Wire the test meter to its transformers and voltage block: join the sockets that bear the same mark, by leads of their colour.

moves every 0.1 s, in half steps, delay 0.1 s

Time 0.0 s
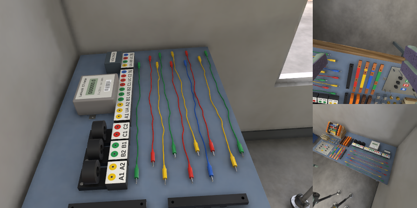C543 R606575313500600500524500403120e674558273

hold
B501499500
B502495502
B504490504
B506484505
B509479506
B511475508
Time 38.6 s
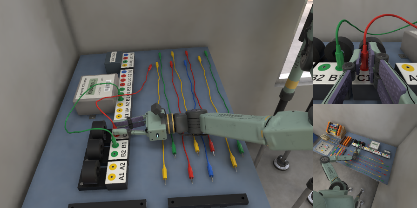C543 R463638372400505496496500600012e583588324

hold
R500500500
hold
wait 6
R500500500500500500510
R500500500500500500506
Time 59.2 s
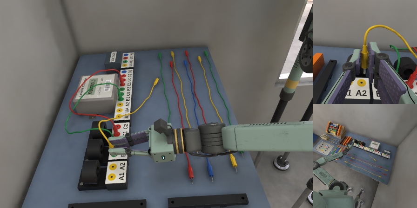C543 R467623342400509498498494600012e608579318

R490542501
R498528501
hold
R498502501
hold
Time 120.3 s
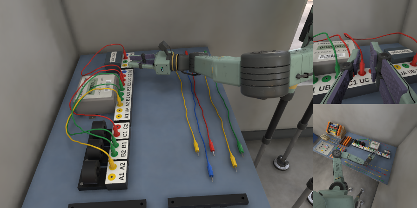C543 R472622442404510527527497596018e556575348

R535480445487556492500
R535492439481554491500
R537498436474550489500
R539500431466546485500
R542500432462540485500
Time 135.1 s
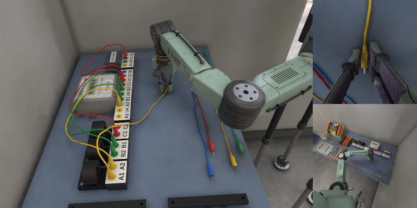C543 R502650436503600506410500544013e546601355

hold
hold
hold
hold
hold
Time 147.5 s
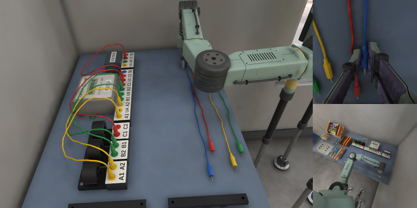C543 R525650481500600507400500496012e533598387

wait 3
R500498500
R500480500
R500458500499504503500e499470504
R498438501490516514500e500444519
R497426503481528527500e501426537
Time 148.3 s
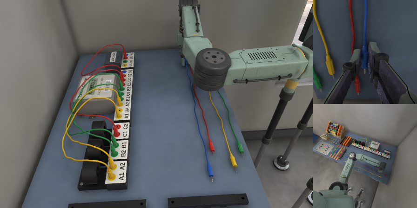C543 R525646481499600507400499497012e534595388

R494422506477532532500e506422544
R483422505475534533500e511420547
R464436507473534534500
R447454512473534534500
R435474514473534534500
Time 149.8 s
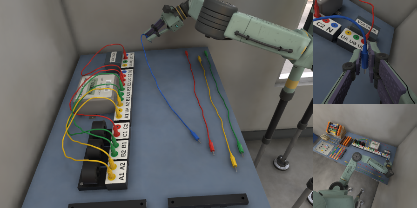C543 R484620491414550488468465588012e537570410

R431504515465520536500
R433506513463518535500
R436512510462516533500e491534518
R443528505469512527500e487546512
R455544504479508515500
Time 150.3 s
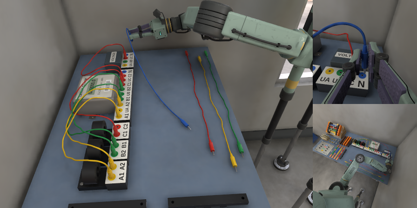C543 R465620494401515494493491599012e536575416

R475548500490504507500
R491544499
R498528501
hold
hold
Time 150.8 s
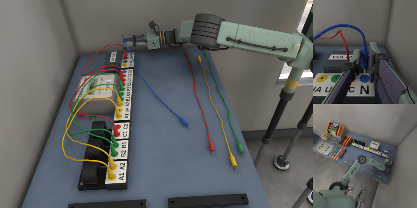C543 R459630495400507496496500600012e534583419

hold
hold
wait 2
R497508499
R495516497
R495522497
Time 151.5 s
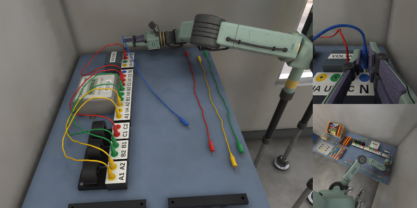C543 R459630495400507496496500600012e534584419

R498522501
R500524500
R500530500
R497538499
R497536499
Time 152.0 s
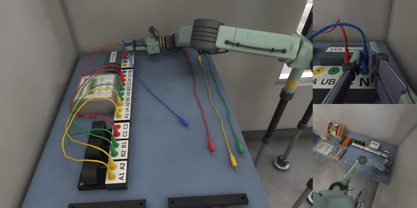C543 R459636495400507496496500600012e534588419

R497540499e500516506
R497540499e500512506
R497530499
R497516499
R497506499
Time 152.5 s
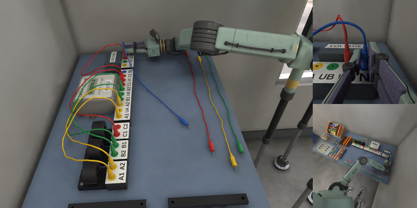C543 R459638495400503496496499600012e534590421

R497500499
R497498499
hold
hold
R499498498500500500510
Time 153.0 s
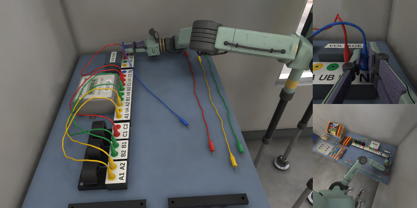C543 R458638495400507497497500600012e534588420

R499498498500500500506
hold
hold
R509500501
R521496502
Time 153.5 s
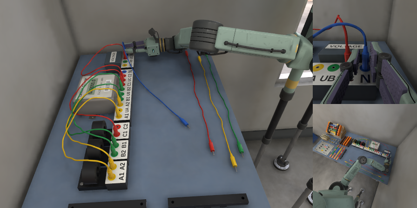C543 R458637494400507496496500600018e534588420

R534480502
R540456502502500499500
R537442497510510497500e505448463
R528440489522528495500e506438419
R521446474529542493500e505460369
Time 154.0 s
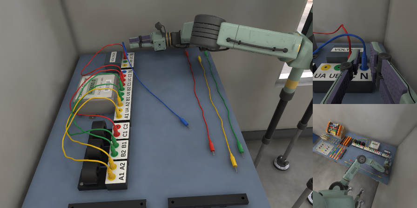C543 R467629495400508500500497600018e534581416

R521454460531548492500e512486337
R524464444530550495500
R527478433526554496500
R530488421521556493500
R533496412512558492500
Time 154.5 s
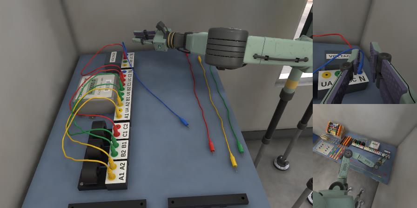C543 R473618483410508544540471587018e540575375

R535498403501558489500
R538498400487554485500
R538498400475548481500
R537498405466540477500
R535498411460534473500e566446471
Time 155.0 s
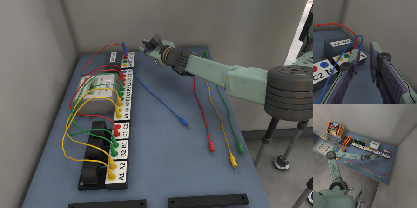C543 R483617458442521579571466561018e566578338

R534500420459530469500e544440494
R532502421458528465500e525446507
R532500421460526464500e509470508
R533504418461524464500e495500504
R537506411461524462500e485518500
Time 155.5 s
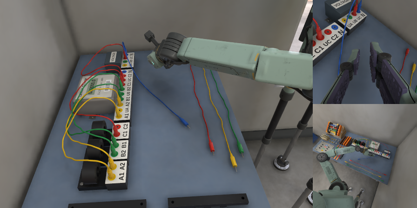C543 R492617436476561575577466553018e577565335

R544506400460524464500e483526499
R551506390457524469500e489522497
R557508381453524477500e503508495
R561512380448522489500e521498487
R556528397446518500500e529496485
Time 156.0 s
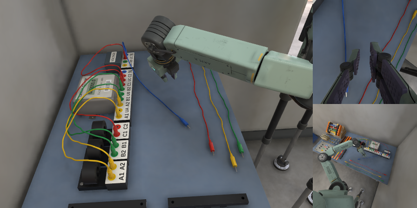C543 R505618409510587548578463550018e576570333

R543558424446512508500e521502487
R527578452451508511500e505508494
R513580481457506511500e485506505
R503566497468504510500e473518508
R503552501479502507500e476528503
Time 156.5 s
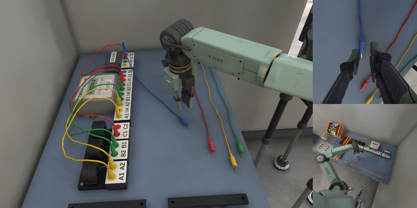C543 R515633392507600504585492552018e579571331

R501536502490500503500
R500516500
R500502500
hold
hold
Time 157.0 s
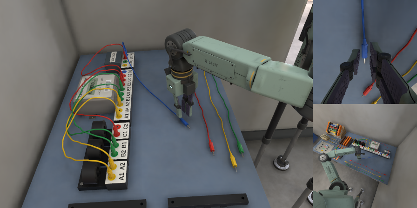C543 R515641392504600494586500552018e576574331

R500522500498500501500
R499542498
R499542498
R500530500
R500518500
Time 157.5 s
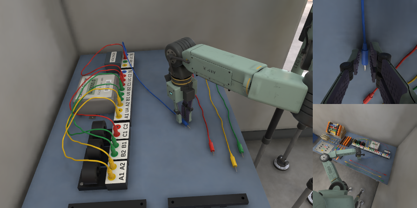C543 R515648392504600494585500552018e575577331

R500508500500500500482
hold
hold
hold
hold
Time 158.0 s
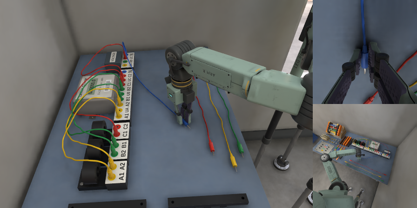C543 R515650392504600494585500552012e575578331

hold
hold
hold
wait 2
R498498501
R498480501502500499500
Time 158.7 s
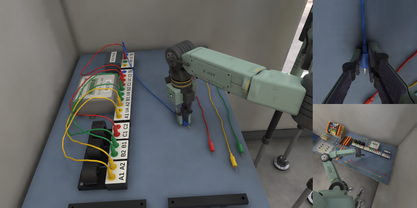C543 R515650392503600494585500552012e575578331

R500456500508500498500
R499436496524498490500
R496426495543498482500
R487422493552498479500
R480422496554496479500
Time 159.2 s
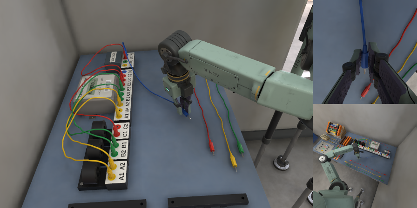C543 R514635391512598516584482551012e579579328

R471430501554494477500
R463436501554490477500
R453444504554488477500
R445450507552486479500
R438456509552482479500
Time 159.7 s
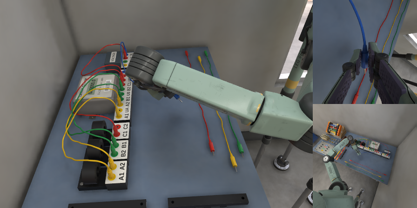C543 R504617392526574561573443538012e574590329

R438462509550480478500
R436464510550476478500
R436464510548472481500
R436464510547470481500
R436464510547468481500
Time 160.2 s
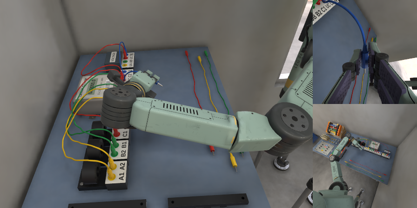C543 R488607394520535592553418519012e564602335

R435464512545464482500
R437462511541462483500
R435460512539458486500
R433458515538456486500
R428452516534452489500
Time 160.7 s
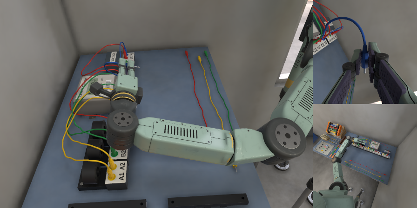C543 R470596397489496599536407500012e565615336

R423446522529448493500
R415442535522446497500
R417448549511444503500
R447486577497446511500
R487530600483450518500
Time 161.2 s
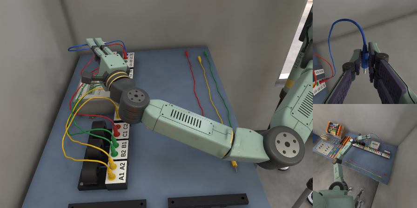C543 R449583407446478581535406498012e566621337

R518554603471458520500
R532558597460462519500
R537554585453468517500
R535550579452472513500e481328500
R530548575451472511500e465314536
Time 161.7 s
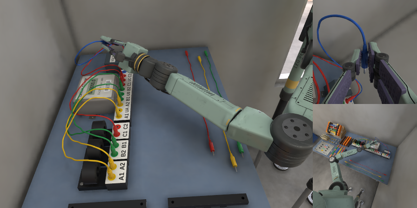C543 R454596432423489563545421541012e569608332

R526546569450468509500e456314573
R523540566452466507500e450348595
R520538563451464505500e443412600
R516542558453464504500e438472591
R512546553455464504500e431518587
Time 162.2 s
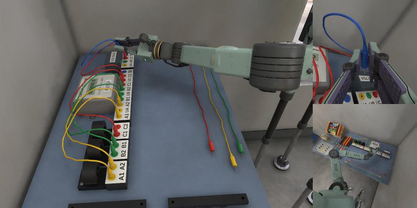C543 R461608450408506538531452582012e557570350

R506554544453464504500e430534591
R498558534456464506500
R493560525456464507500
R491558518460468506500
R495554510476480503500
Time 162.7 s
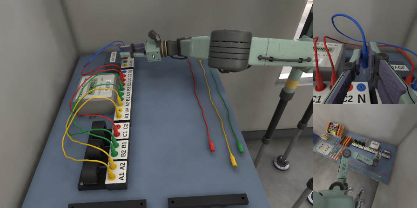C543 R461622459400508503502492600012e540575376

R499546504492492500500
R500526500
hold
hold
hold
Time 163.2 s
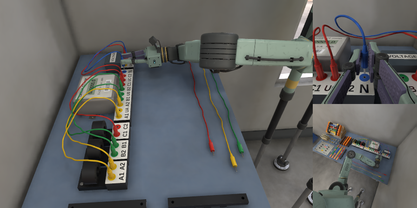C543 R461630460400508496496500600012e536581385

hold
hold
hold
R498508501499500503500
R496516499499500504500
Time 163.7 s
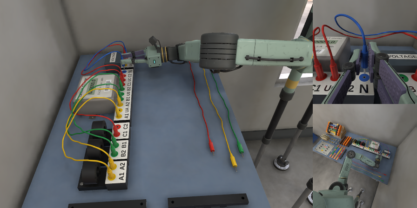C543 R460630460400507496496500600012e536581385

R496520499
R498522501
R500524500e496510508
R500528500
R498540501
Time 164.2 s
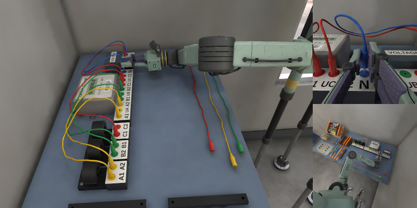C543 R460635460400505496496500600012e535584387

R498534501
R498536501
R498538501
R498528501
R498514501
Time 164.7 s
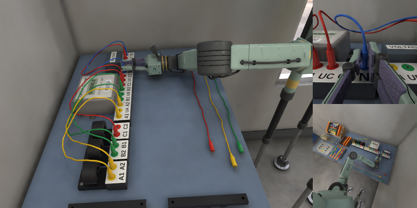C543 R460638460400501495495499600012e534588388

R498504501
R498496501
hold
hold
R500496500
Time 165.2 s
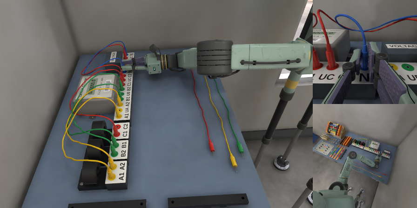C543 R460638460400505496496500600012e535587387

hold
hold
R500500500500500500500
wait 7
R500500500500500500510
R500500500500500500506
hold
hold
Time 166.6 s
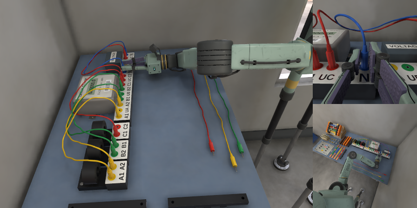C543 R460638460400505496496500600017e535587387

R504498501
R517494501
R530486501
R538464501500502500500
R540442500504508499500
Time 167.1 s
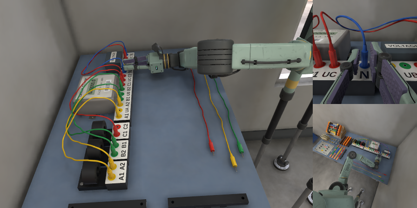C543 R463637460400505496496500600018e535586386

R533436492509526495500
R528436481512544492500e558458371
R530448463512554492500e582486334
R539456444509558495500e610498323
R547472431501560497500e631496337
